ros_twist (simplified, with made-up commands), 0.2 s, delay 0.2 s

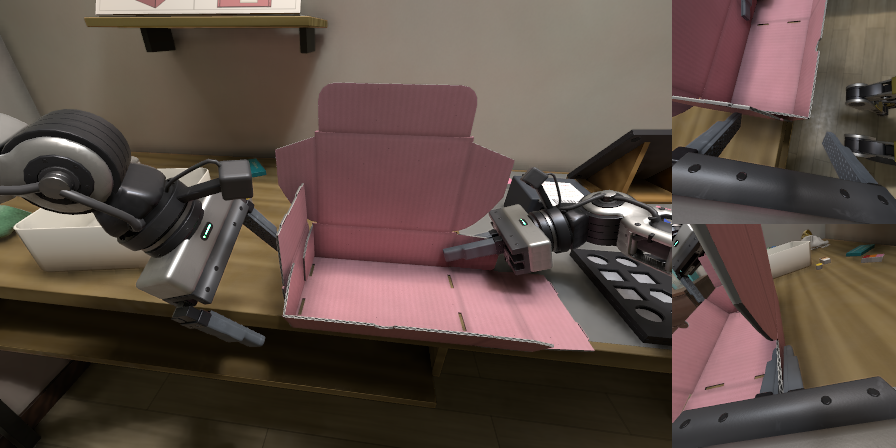R 528 -156 34, 6 93 -37, 100 -8 -2, 2. L 387 102 80, 27 -50 -82, -93 8 -36, 110. Base. Head 3 32. Camera 129 5 330, 85 5 -53, 6 -100 0

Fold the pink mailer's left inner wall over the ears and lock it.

right_twist: {linear: {x: 0.000, y: 0.000, z: 0.000}, angular: {x: 0.00, y: 0.00, z: 0.00}}
right_gripper: {position: 0.000}
left_twist: {linear: {x: -0.004, y: -0.097, z: -0.035}, angular: {x: 0.18, y: 0.00, z: 0.05}}
left_gripper: {position: 0.090}
cmd_vel: {linear: {x: 0.000, y: 0.000}, angular: {z: 0.00}}
head: {pan: 0.00, tilt: 0.00}
